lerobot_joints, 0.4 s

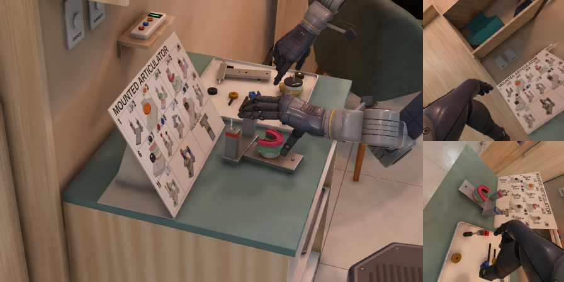R joints 45 82 -98 104 58 -56 6, 504 -122 140, 19 -27 -94, 58 81 -12, 54, tips 15 0 125, 15 93 126, 6 44 74, -10 40 66, -22 40 59. L joints 9 38 50 101 46 -94 -57, 532 386 278, 65 -18 -74, -71 19 -68, 96, tips 15 12 123, 21 -106 124, 4 -106 125, -13 -107 122, -28 -104 102. Torso joints 560. Base. Camera 493 1594 1054, 10 -82 -56, -99 -14 3
{"right_j1.pos": 45.0, "right_j2.pos": 81.7, "right_j3.pos": -97.9, "right_j4.pos": 104.2, "right_j5.pos": 58.3, "right_j6.pos": -56.0, "right_j7.pos": 6.2, "right_grip.pos": 56, "right_thumb_x.pos": 15.4, "right_thumb_y.pos": -0.1, "right_thumb_z.pos": 124.6, "right_index_x.pos": 15.1, "right_index_y.pos": 93.3, "right_index_z.pos": 125.5, "right_middle_x.pos": 6.5, "right_middle_y.pos": 43.8, "right_middle_z.pos": 74.1, "right_ring_x.pos": -10.0, "right_ring_y.pos": 40.0, "right_ring_z.pos": 65.9, "right_little_x.pos": -21.8, "right_little_y.pos": 39.6, "right_little_z.pos": 59.1, "left_j1.pos": 9.3, "left_j2.pos": 38.4, "left_j3.pos": 49.9, "left_j4.pos": 101.4, "left_j5.pos": 45.5, "left_j6.pos": -93.8, "left_j7.pos": -56.8, "left_grip.pos": 100, "left_thumb_x.pos": 15.0, "left_thumb_y.pos": 12.0, "left_thumb_z.pos": 123.1, "left_index_x.pos": 21.1, "left_index_y.pos": -105.7, "left_index_z.pos": 124.2, "left_middle_x.pos": 4.0, "left_middle_y.pos": -106.2, "left_middle_z.pos": 125.3, "left_ring_x.pos": -12.5, "left_ring_y.pos": -106.9, "left_ring_z.pos": 121.5, "left_little_x.pos": -28.1, "left_little_y.pos": -104.4, "left_little_z.pos": 102.2, "t1.pos": 559.7, "forward.pos": 0.0, "left.pos": 0.0, "turn_left.pos": 0.0}

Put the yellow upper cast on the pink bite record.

{"right_j1.pos": 62.8, "right_j2.pos": 77.0, "right_j3.pos": -108.1, "right_j4.pos": 116.0, "right_j5.pos": 28.7, "right_j6.pos": -53.9, "right_j7.pos": 14.7, "right_grip.pos": 56, "right_thumb_x.pos": 15.4, "right_thumb_y.pos": -0.2, "right_thumb_z.pos": 124.6, "right_index_x.pos": 15.2, "right_index_y.pos": 92.9, "right_index_z.pos": 125.5, "right_middle_x.pos": 6.5, "right_middle_y.pos": 43.8, "right_middle_z.pos": 74.2, "right_ring_x.pos": -10.0, "right_ring_y.pos": 40.0, "right_ring_z.pos": 65.5, "right_little_x.pos": -21.4, "right_little_y.pos": 39.6, "right_little_z.pos": 58.5, "left_j1.pos": 9.3, "left_j2.pos": 38.5, "left_j3.pos": 49.8, "left_j4.pos": 101.4, "left_j5.pos": 45.4, "left_j6.pos": -93.8, "left_j7.pos": -56.7, "left_grip.pos": 100, "left_thumb_x.pos": 15.0, "left_thumb_y.pos": 12.0, "left_thumb_z.pos": 123.1, "left_index_x.pos": 21.1, "left_index_y.pos": -105.7, "left_index_z.pos": 124.2, "left_middle_x.pos": 4.0, "left_middle_y.pos": -106.2, "left_middle_z.pos": 125.3, "left_ring_x.pos": -12.6, "left_ring_y.pos": -106.9, "left_ring_z.pos": 121.5, "left_little_x.pos": -28.1, "left_little_y.pos": -104.4, "left_little_z.pos": 102.2, "t1.pos": 559.1, "forward.pos": 0.0, "left.pos": 0.0, "turn_left.pos": 0.0}
